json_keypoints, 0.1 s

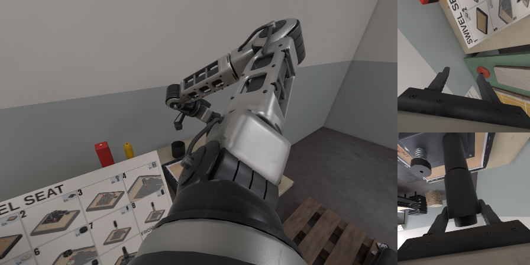R 94 -656 1018, -56 -56 -62, 71 -71 0, 66. L 510 -87 1128, 58 -46 -68, 6 85 -53, 64. Base. Head -80 29. Camera 56 -89 1283, 16 -86 -49, -98 -18 0
{"right": {"points": [161.0, -588.7, 1091.5, 63.8, -625.2, 1017.6, 124.5, -685.8, 1017.5]}, "left": {"points": [440.5, -32.2, 1208.8, 512.1, -51.5, 1105.5, 507.0, -123.2, 1149.9]}, "base": [0.0, 0.0, 0.000], "head": [-1.389, 0.510]}

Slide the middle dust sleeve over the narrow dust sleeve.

{"right": {"points": [161.0, -588.7, 1077.4, 67.3, -628.7, 1003.6, 121.0, -682.3, 1003.5]}, "left": {"points": [440.7, -32.3, 1208.9, 512.1, -51.6, 1105.4, 507.2, -123.3, 1149.8]}, "base": [-0.1, 0.0, 0.000]}
